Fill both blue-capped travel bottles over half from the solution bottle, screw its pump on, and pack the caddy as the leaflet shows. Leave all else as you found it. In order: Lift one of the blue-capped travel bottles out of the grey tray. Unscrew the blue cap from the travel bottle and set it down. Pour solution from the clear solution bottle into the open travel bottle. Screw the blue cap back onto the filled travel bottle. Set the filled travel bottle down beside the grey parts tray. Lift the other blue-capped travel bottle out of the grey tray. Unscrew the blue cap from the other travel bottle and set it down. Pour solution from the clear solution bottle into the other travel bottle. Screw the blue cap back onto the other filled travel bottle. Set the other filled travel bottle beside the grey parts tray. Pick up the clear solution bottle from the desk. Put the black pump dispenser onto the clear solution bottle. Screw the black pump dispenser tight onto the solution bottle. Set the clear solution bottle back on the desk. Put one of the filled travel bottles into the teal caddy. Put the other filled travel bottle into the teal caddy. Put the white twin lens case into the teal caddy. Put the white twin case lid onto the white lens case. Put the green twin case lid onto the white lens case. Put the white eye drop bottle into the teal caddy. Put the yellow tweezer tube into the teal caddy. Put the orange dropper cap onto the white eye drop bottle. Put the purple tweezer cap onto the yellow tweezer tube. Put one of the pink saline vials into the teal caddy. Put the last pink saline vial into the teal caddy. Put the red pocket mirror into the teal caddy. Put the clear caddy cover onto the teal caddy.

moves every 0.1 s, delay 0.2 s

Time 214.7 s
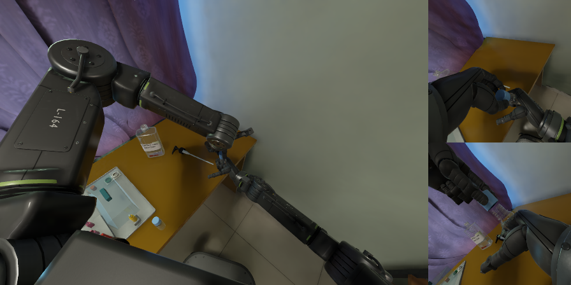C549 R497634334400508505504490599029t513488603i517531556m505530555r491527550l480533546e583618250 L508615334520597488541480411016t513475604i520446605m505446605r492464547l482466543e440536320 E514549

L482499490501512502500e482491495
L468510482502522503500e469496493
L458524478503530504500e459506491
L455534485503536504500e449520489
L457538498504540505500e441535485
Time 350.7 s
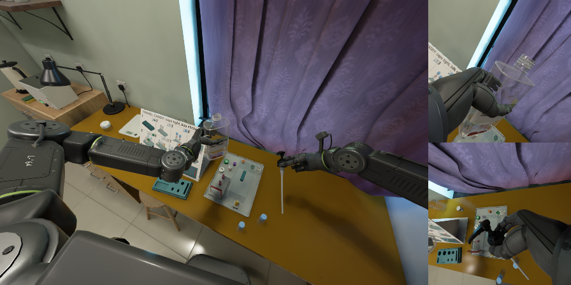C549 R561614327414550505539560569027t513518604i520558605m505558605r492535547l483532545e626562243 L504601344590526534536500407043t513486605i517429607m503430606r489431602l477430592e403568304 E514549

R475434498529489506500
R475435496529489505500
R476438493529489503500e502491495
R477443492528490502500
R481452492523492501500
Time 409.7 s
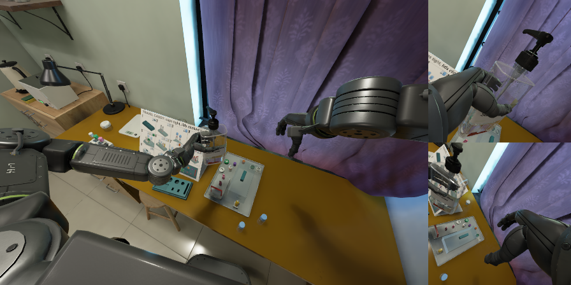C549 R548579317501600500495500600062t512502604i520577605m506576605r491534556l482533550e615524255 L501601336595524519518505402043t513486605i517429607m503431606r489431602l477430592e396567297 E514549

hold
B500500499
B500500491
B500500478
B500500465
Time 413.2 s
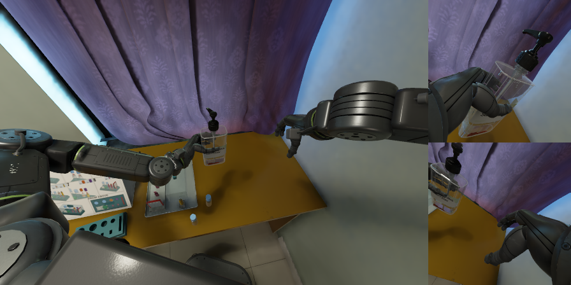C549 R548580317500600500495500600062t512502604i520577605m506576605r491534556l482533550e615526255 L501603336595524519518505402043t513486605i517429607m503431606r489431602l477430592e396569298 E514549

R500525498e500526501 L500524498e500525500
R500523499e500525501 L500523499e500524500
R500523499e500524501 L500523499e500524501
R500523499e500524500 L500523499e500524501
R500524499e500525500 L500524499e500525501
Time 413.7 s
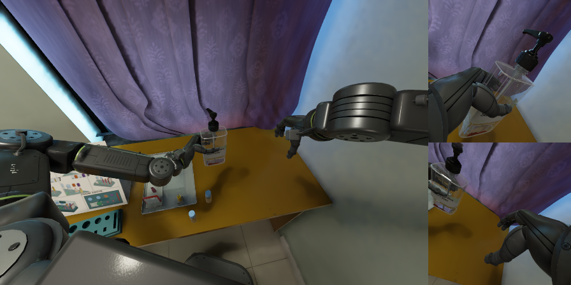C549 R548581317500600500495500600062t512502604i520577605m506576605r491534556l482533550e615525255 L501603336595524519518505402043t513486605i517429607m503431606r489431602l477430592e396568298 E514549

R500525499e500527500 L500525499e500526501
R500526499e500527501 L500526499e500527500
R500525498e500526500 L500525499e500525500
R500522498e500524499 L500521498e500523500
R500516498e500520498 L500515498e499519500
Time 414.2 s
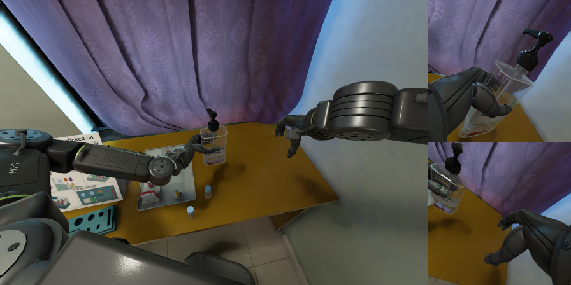C549 R548580317500600500495500600062t512502604i520577605m506576605r491534556l482533550e615525255 L501603336595524519518505402043t513486605i517429607m503431606r489431602l477430592e396568298 E514549

L500508498
L500502499
R500500499
hold
hold
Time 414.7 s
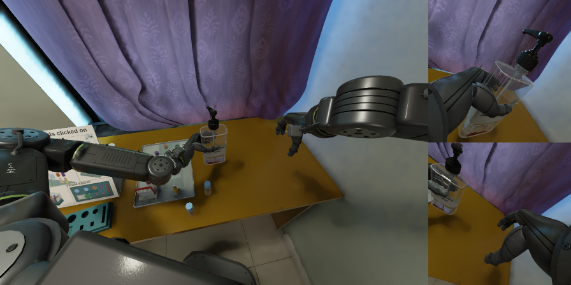C549 R548578317500600500495500600062t512502604i520577605m506576605r491534556l482533550e615524255 L501601336595524519518505402043t513486605i517429607m503431606r489431602l477430592e395567297 E514549

hold
hold
hold
L505505510500504500500
L510511523500508500500
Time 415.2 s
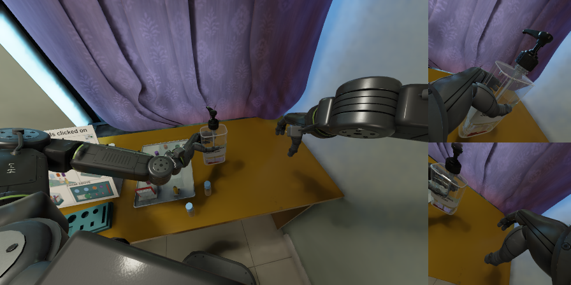C549 R548579317500600500495500600062t512502604i520577605m506576605r491534556l482533550e615524255 L501602336595524519518505402043t513486605i517429607m503431606r489431602l477430592e395567298 E514549

L516517536500511500500
L518521544500513501500
L520522547501514501500
L520522547501515500500e529524516
L518521544500513500500e531527514
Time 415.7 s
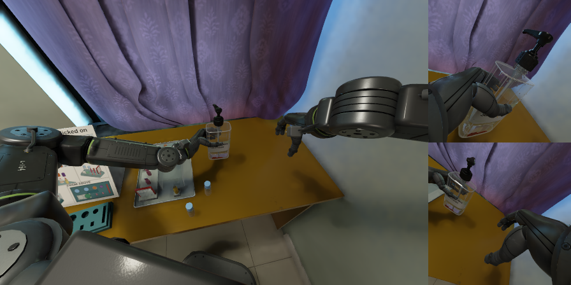C549 R548579317500600500495500600062t512502604i520577605m506576605r491534556l482533550e615524255 L506607347597523507506505400043t513486605i517429607m503431606r489431602l477430592e400570302 E514549

L516522542499511501500e536516519
L514524540499510502500e544498527
L514526538500510502500e553488531
L513527531500509502500
L509528520500506502500
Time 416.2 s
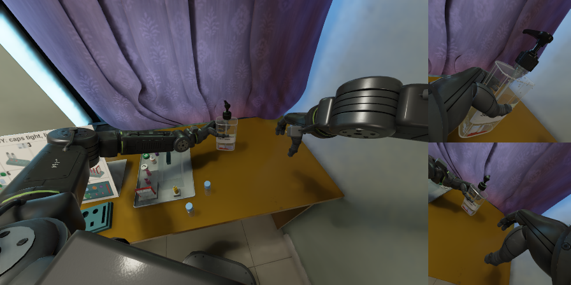C549 R548579317500600500495500600062t512502604i520577605m506576605r491534556l482533550e615524255 L515617366597523487486505401043t513486605i517429607m503431606r489431602l477430592e415577310 E514549

L505524509500503501500
L501514502
L500505499
hold
R500500499
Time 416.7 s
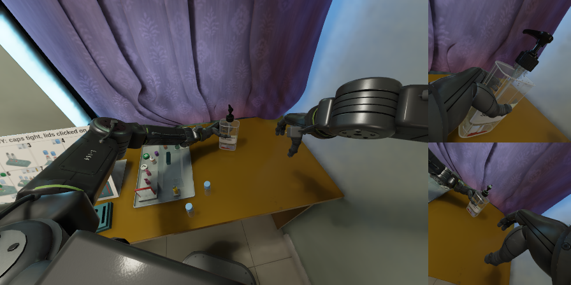C549 R548579316500600500495500600062t512502604i520577605m506576605r491534556l482533550e615524255 L518628374595524478476505403043t513486605i517429607m503431606r489431602l477430592e431577316 E514549

hold
hold
hold
L500499499
hold
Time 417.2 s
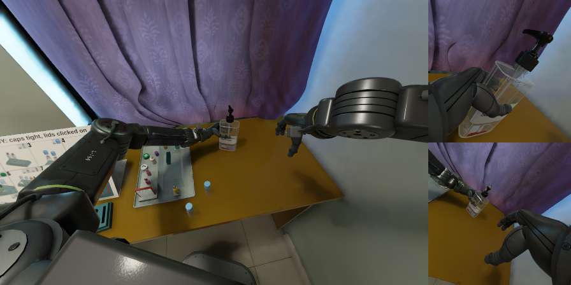C549 R548579317500600500495500600062t512502604i520577605m506576605r491534556l482533550e615524255 L518628374595524478477505403043t513486605i517429607m503431606r489431602l477430592e431577316 E514549

hold
hold
L500498499
L500500499
L500502499
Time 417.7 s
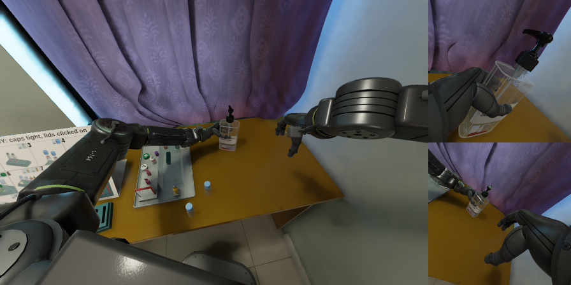C549 R548579317500600500495500600062t512502604i520577605m506576605r491534556l482533550e615524255 L518628374595524478477505403043t513486605i517429607m503431606r489431602l477430592e431577316 E514549

L500505499
L499506499501500500500
L499506499
L500498499500500500500
L500498499
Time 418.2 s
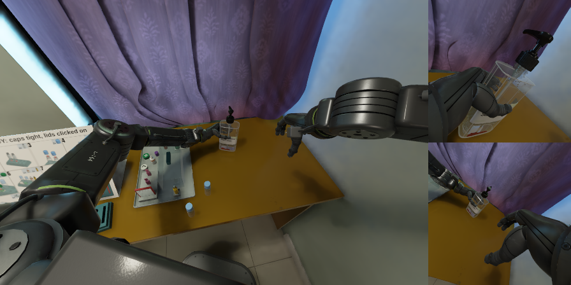C549 R548579317500600500495500600062t512502604i520577605m506576605r491534556l482533550e615524255 L518630374595524479476506403043t514485605i518429607m503431606r489431602l477430592e432579316 E514549

hold
hold
hold
hold
hold
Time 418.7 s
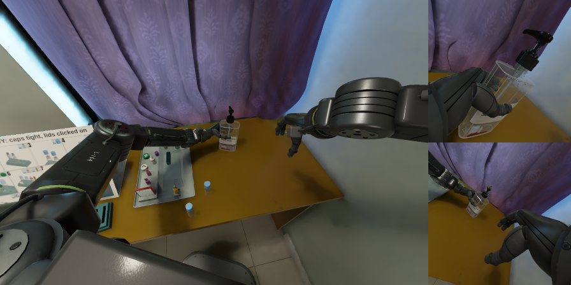C549 R548579317500600500495500600062t512502604i520577605m506576605r491534556l482533550e615524255 L518630374595524478476505403043t514485605i517429607m503431606r489431602l477430592e432578316 E514549

hold
hold
hold
hold
hold
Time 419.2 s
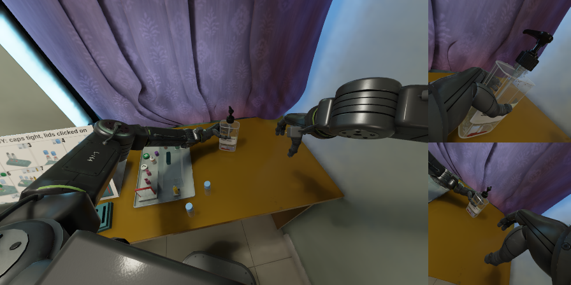C549 R548579317500600500495500600062t512502604i520577605m506576605r491534556l482533550e615524255 L518630374595524478477505403043t514485605i517429607m503431606r489431602l477430592e432579316 E514549

hold
hold
hold
hold
hold
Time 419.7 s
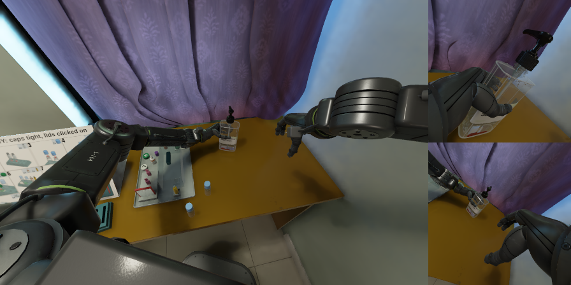C549 R548579317500600500495500600062t512502604i520577605m506576605r491534556l482533550e615524255 L518630374595524478477505403043t514485605i517429607m503431606r489431602l477430592e432579316 E514549

hold
hold
hold
hold
hold
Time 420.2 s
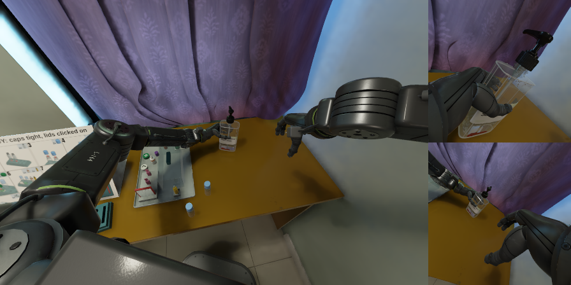C549 R548579317500600500495500600062t512502604i520577605m506576605r491534556l482533550e615524255 L518630374595524478477505403043t514485605i517429607m503431606r489431602l477430592e432579316 E514549

hold
hold
hold
hold
hold
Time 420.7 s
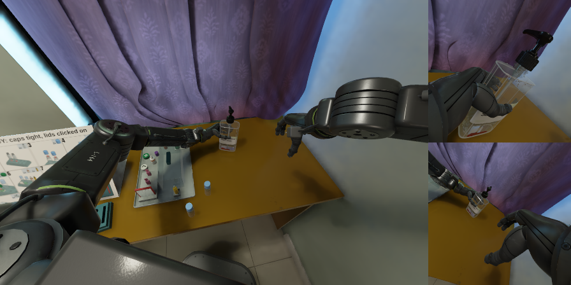C549 R548579317500600500495500600062t512502604i520577605m506576605r491534556l482533550e615524255 L518630374595524478477505403043t514485605i517429607m503431606r489431602l477430592e432579316 E514549

hold
hold
hold
hold
hold
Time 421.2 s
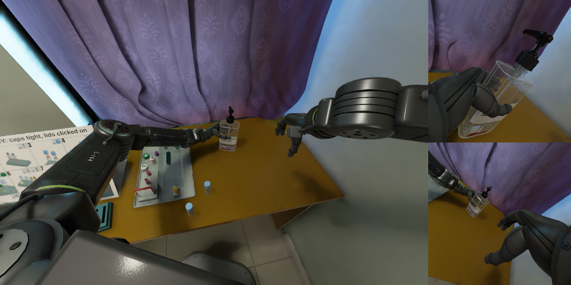C549 R548579317500600500495500600062t512502604i520577605m506576605r491534556l482533550e615524255 L518630374595524478477505403043t514485605i517429607m503431606r489431602l477430592e432579316 E514549

hold
hold
hold
hold
hold
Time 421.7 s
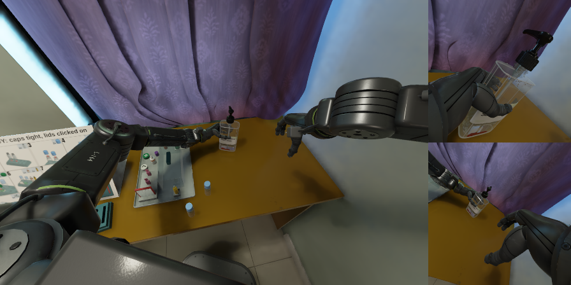C549 R548579317500600500495500600062t512502604i520577605m506576605r491534556l482533550e615524255 L518630374595524478477505403043t514485605i517429607m503431606r489431602l477430592e432579316 E514549

hold
hold
hold
hold
hold
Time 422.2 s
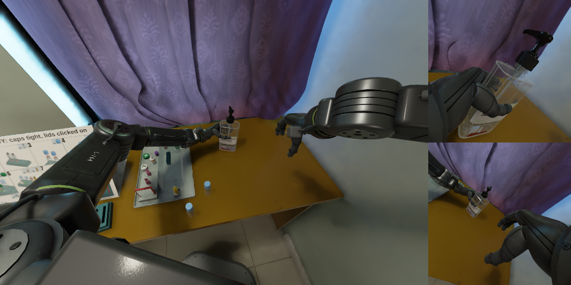C549 R548579317500600500495500600062t512502604i520577605m506576605r491534556l482533550e615524255 L518630374595524478477505403043t514485605i517429607m503431606r489431602l477430592e432579316 E514549

hold
hold
hold
hold
hold
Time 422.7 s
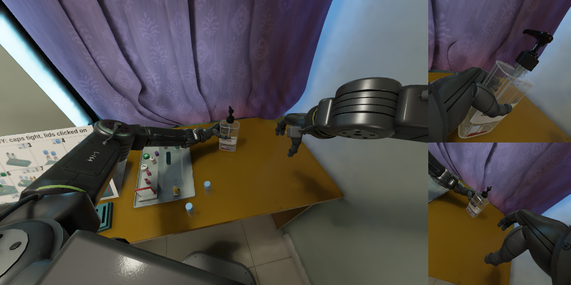C549 R548579317500600500495500600062t512502604i520577605m506576605r491534556l482533550e615524255 L518630374595524478477505403043t514485605i517429607m503431606r489431602l477430592e432579316 E514549

hold
hold
hold
hold
hold
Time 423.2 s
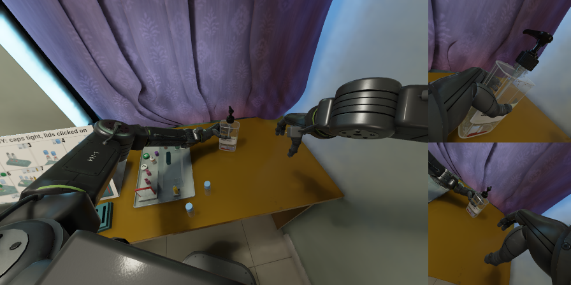C549 R548579317500600500495500600062t512502604i520577605m506576605r491534556l482533550e615524255 L518630374595524478477505403043t514485605i517429607m503431606r489431602l477430592e432579316 E514549

hold
hold
hold
hold
hold
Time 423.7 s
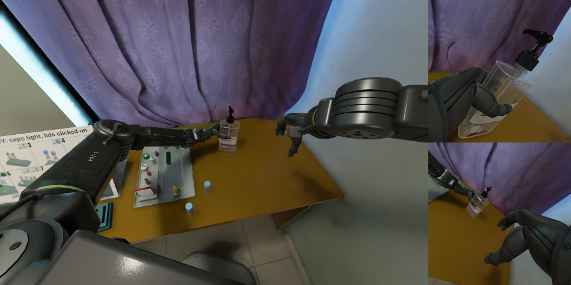C549 R548579317500600500495500600062t512502604i520577605m506576605r491534556l482533550e615524255 L518630374595524478477505403043t514485605i517429607m503431606r489431602l477430592e432579316 E514549

hold
hold
hold
hold
hold
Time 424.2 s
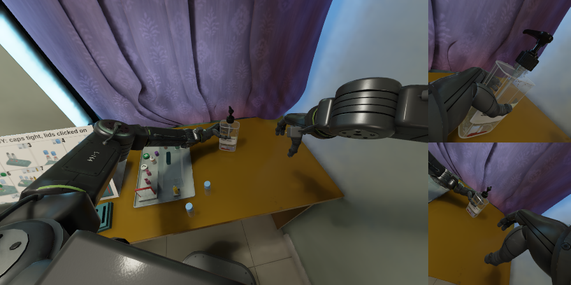C549 R548579317500600500495500600062t512502604i520577605m506576605r491534556l482533550e615524255 L518630374595524478477505403043t514485605i517429607m503431606r489431602l477430592e432579316 E514549

hold
hold
hold
hold
Lt500481496i500505500m500509499r500502500
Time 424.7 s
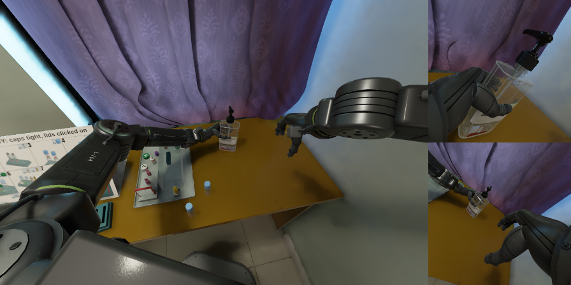C549 R548579317500600500495500600062t512502604i520577605m506576605r491534556l482533550e615524255 L518630374595524478477505403043t514485605i517429607m503431606r489431602l477430592e432579316 E514549

Lt500498500i500501500m500501500r500501500
Lt500501500i500499500m500499500r500499500l500499500
Lt500501500i500498500m500498500r500498500l500498500
Lt500501500i500497501m500498500r500497500l500498500
Lt500502500i500497501m500497500r500497500l500497500
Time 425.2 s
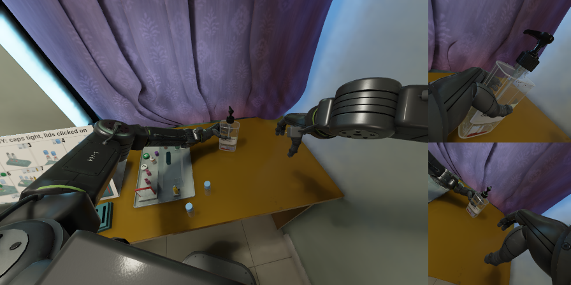C549 R548579317500600500495500600062t512502604i520577605m506576605r491534556l482533550e615524255 L518630374595524478477505403046t514488605i517428607m503430606r489431602l477430592e432578316 E514549

Lt500510499i500490499m500493500r500493500l500493498
Lt499519498i500486496m501489499r500488500l500490496
Lt499518499i500485495m501488499r500487500l500489496
Lt499510500i500489496m500493500r500492500l500493497
Lt499502500i500493497m500497500l500497499
